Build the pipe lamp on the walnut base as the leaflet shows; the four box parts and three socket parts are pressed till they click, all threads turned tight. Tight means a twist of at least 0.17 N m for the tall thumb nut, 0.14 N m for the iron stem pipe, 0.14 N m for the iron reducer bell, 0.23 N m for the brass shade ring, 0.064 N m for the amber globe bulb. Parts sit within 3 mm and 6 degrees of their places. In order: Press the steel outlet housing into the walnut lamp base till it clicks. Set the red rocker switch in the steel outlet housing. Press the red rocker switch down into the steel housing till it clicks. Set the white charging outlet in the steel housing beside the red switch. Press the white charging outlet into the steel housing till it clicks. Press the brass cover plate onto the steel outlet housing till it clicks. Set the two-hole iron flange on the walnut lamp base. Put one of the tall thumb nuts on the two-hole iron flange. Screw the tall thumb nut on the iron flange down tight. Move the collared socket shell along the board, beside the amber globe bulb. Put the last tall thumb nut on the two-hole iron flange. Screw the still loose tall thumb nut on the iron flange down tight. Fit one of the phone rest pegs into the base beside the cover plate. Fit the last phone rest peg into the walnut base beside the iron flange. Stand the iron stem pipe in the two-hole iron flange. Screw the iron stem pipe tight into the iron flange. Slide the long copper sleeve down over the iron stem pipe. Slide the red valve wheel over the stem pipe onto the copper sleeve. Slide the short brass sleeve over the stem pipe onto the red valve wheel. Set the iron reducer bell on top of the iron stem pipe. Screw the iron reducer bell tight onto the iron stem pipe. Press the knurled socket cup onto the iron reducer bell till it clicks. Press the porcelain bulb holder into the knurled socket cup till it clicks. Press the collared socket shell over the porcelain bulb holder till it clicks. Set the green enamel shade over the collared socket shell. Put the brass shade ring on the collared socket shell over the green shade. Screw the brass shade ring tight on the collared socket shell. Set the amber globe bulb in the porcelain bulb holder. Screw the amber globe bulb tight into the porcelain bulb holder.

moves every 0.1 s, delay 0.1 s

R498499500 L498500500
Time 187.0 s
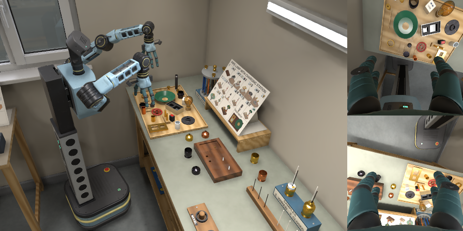C536 R462712576500600500445500584112t519434631i519566631m481566631r481434631e407677528 L463709679500600500555500416112t519566631i519434631m481434631r481566631e391681686

R498497500 L498497500e501500498
R498491500e501492500 L498491500e501493499
R498482501e501483500 L498482501e500483500
R498473501e501475501 L497474501e501477499
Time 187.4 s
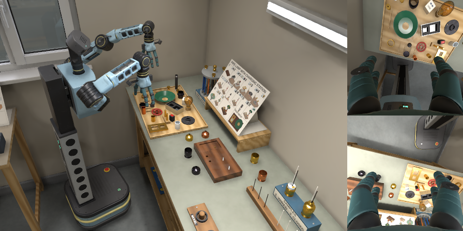C536 R462709576500600500446500584112t519434631i519566631m481566631r481434631e407675527 L463707679500600500555500416112t519566631i519434631m481434631r481566631e391679686

R498466501e501471502 L497467501e504478493
R498466500e501471502 L497466500e505479492
R499470500e501472501 L498470500e504478495
R499472500e501473500 L498473500e502476498
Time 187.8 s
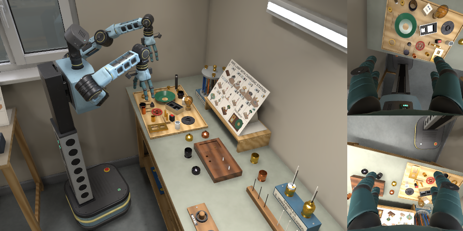C536 R462699576500600500445500584112t519434631i519566631m481566631r481434631e407665528 L462696679500600500555500416112t519566631i519434631m481434631r481566631e392671684

R499474500e501473500 L498474500e501474500
R498473501e501473500 L498473501e501474500
R498474501e500473500 L498474501e499471502
R498478500e501475498 L498479500e497469506
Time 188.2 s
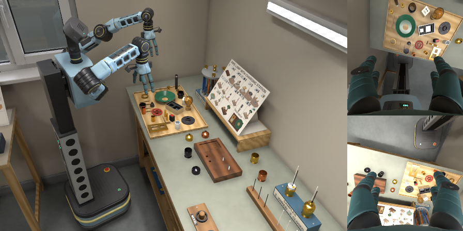C536 R462691576500600500445500584112t519434631i519566631m481566631r481434631e407659528 L463688679500600500555500416112t519566631i519434631m481434631r481566631e392664685

R498486500e501483499 L498487500e497478505
Le498490502
hold
hold
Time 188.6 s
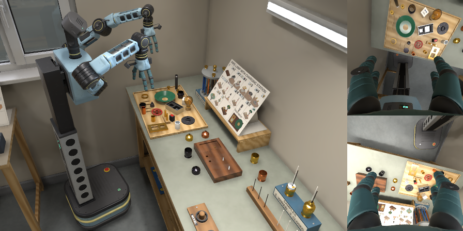C536 R462687576500600500446500584112t519434631i519566631m481566631r481434631e407652527 L463684679500600500555500416112t519566631i519434631m481434631r481566631e391656686

hold
hold
hold
B501498496
B503495489
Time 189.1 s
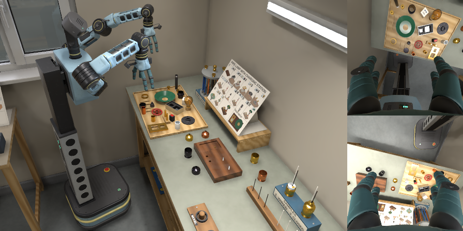C536 R462687576500600500446500584112t519434631i519566631m481566631r481434631e407652527 L463684679500600500554500416112t519566631i519434631m481434631r481566631e391656686

L498500500 B505491479
B507487469
B508483460
B510479453
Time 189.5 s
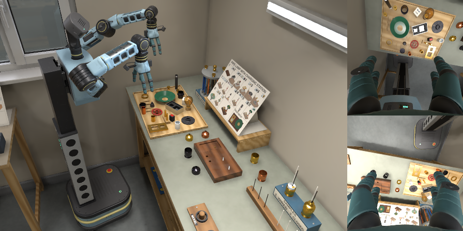C536 R463687564500600500453500588112t519434631i519566631m481566631r481434631e404652520 L472684667500600500547500412112t519566631i519434631m481434631r481566631e402656680

B512476445
B513473438
B514470432
B515468427
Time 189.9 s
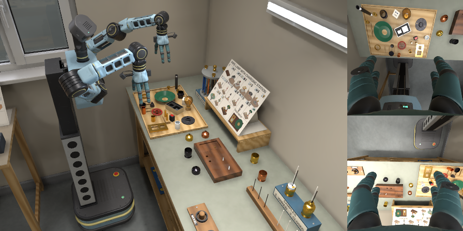C536 R462687543500600500466500594112t519434631i519566631m481566631r481434631e398652510 L486684643500600500534500406112t519566631i519434631m481434631r481566631e416656668

B516466422
B516464418
B517463416
B517463415
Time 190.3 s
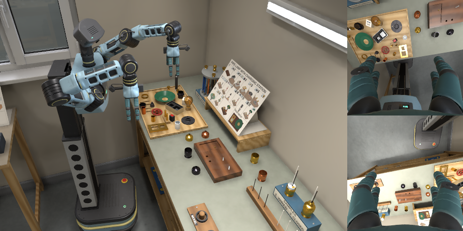C536 R453687506500600500492500600112t519434631i519566631m481566631r481434631e381652490 L502684597500600500508500400112t519566631i519434631m481434631r481566631e443656637

B517462415
B517462416
B517464417
B516465420
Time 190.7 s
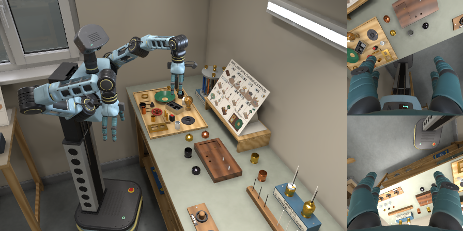C536 R436687475500600500516500599112t519434631i519566631m481566631r481434631e362652477 L506684551500600500484500401112t519566631i519434631m481434631r481566631e458656605

B515467424
B515469429
B514472435
B512474442
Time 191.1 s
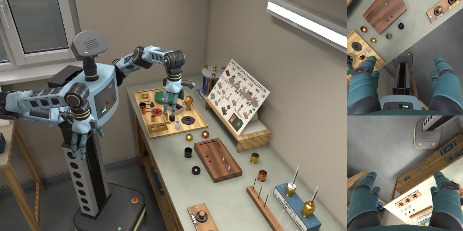C536 R416687453500600500537500593112t519434631i519566631m481566631r481434631e344652470 L500684512500600500463500407112t519566631i519434631m481434631r481566631e464656575

B511477449
B509481456
B508485465
R500499503 B506489474
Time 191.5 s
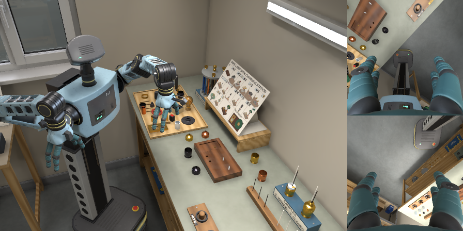C536 R401687441500600500549500587112t519434631i519566631m481566631r481434631e332652468 L492684489500600501451500413112t519566631i519434631m481434631r481566631e465656556

B504493483
hold
hold
hold
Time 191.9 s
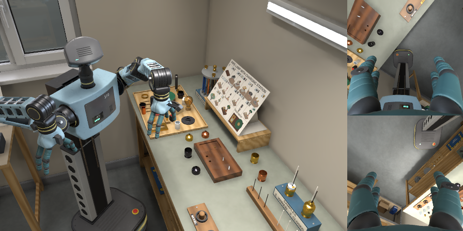C536 R397687439500600500551500586112t519434631i519566631m481566631r481434631e329652468 L490684484500600500449500414112t519566631i519434631m481434631r481566631e465656552

L500503510500497500500t500489500i500511500m500511500r500489500 B500500499
L501507517500494500500t500488500i500512500m500512500r500488500
L503512530500490500500t500489500i500511500m500511500r500489500
L504515542500486500500t500489499i500510499m500510499r500489499
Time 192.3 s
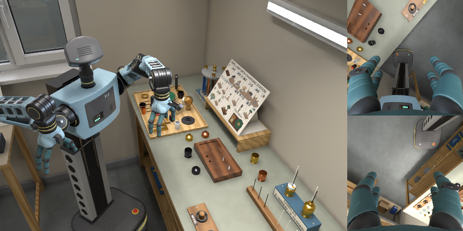C536 R397687438500600500551500586112t519434631i519566631m481566631r481434631e329652468 L490686488500600501454501411094t519555631i519445631m481445631r481556631e468651559

L506519555499481500500t500497501i500505501m500505501r500495501
L506523565500476500500t500481500i500528500m500528500r500472500
L507528572500472501500t500496500i500504500m500504500r500495500e521487574
L506530576500469501500i500501499m500501499r500499499e524498577
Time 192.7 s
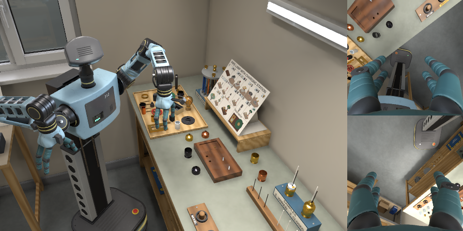C536 R397687439500600500551500586112t519434631i519566631m481566631r481434631e329652467 L493693507501600500477500403063t519541632i519462632m481462632r481538632e475642582

L507532578500467501500e525510578
L507532579501465501500e525521578
L507532580501464501500e522532577
L507532580501463501500t500501500e518541577
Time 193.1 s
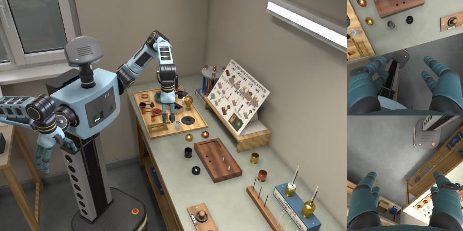C536 R397687439500600500551500586112t519434631i519566631m481566631r481434631e329652467 L495702529500600499511499401074t519545631i519455631m481455631r481545631e481644602

L507532580502462500500e512549576
L506532580502462500500e506558573
L506532579502461500500e497564571
L506532579502461501500e488571566
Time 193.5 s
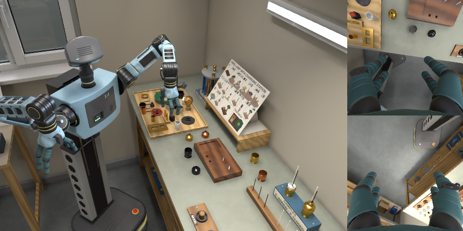C536 R397687439500600500551500586112t519434631i519566631m481566631r481434631e329652467 L497713555500600498551499414075t519546631i519454631m481454631r481545631e485660628

L506532579502460501500
L506532580502460501500
L505532580502460500500
L504532579502460501500e448574537
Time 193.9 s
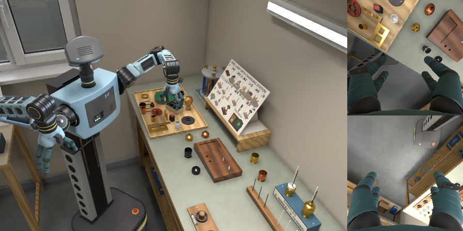C536 R397687439500600500551500586112t519434631i519566631m481566631r481434631e329652467 L500723581500600497584499445075t519546631i519454631m481454631r481545631e479685650

L504532579502460501500e439557530
L504532580503460501500e433536526
L503532582503461501500e428516523
L502532583503462501500e428499519
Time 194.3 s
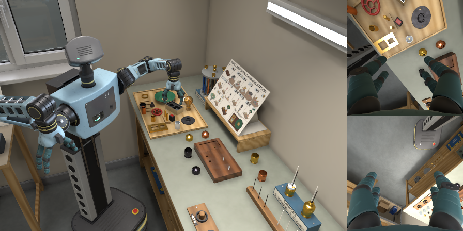C536 R397687439500600500551500586112t519434631i519566631m481566631r481434631e329652467 L502736609500600497600500493075t519546631i519454631m481454631r481545631e454708663

L502531583503463501500e435482514
L502531583504464500500e443476509
L503530582504465500500e455483504
L503531580503467500500
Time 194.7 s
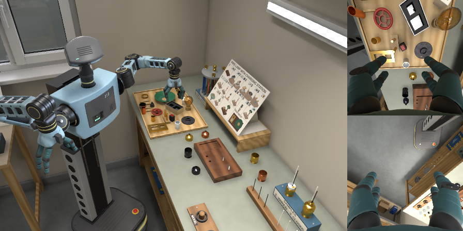C536 R397687439500600500551500586112t519434631i519566631m481566631r481434631e329652467 L502745632500600497596501529075t519546631i519454631m481454631r481545631e437705667

L502533574502469500500
L501536566502473500500
L500541547502477500500e491503499
L500545529502481500500e497507499
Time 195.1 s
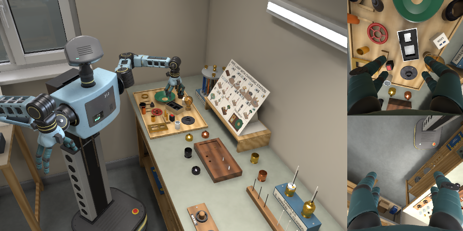C536 R397687439500600500551500586112t519434631i519566631m481566631r481434631e329652467 L503758657500600498578501562075t519546631i519454631m481454631r481545631e427703667

L500544513502488500500e501508499
L500539505
L499531501501498500500
L499523501
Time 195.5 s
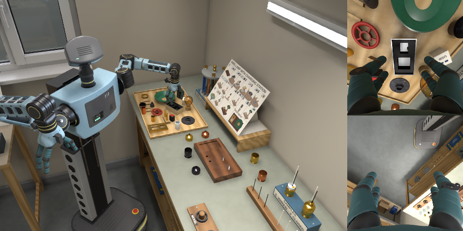C536 R397687439500600500551500586112t519434631i519566631m481566631r481434631e329652467 L503771660500600499571500570075t519546631i519454631m481454631r481545631e428705667

L499513501
L499506501
hold
hold
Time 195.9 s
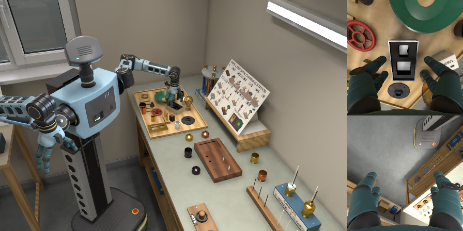C536 R397687439500600500551500586112t519434631i519566631m481566631r481434631e329652467 L503775660500600500571500571075t519546631i519454631m481454631r481545631e428705667

hold
L499508498
L499517496500499500500
L499522496e505504500
L499522498e505507499
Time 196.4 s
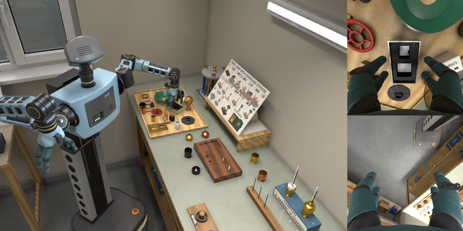C536 R397687439500600500551500586112t519434631i519566631m481566631r481434631e329652467 L503779660500600500570500571075t519546631i519454631m481454631r481545631e429706667

L500516499
L500510499
hold
hold
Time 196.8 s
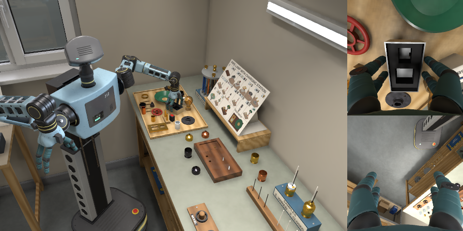C536 R397687439500600500551500586112t519434631i519566631m481566631r481434631e329652467 L503783659500600500570500571075t519546631i519454631m481454631r481545631e430707666

L499500500
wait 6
L499499499
L500498498501500501500
hold
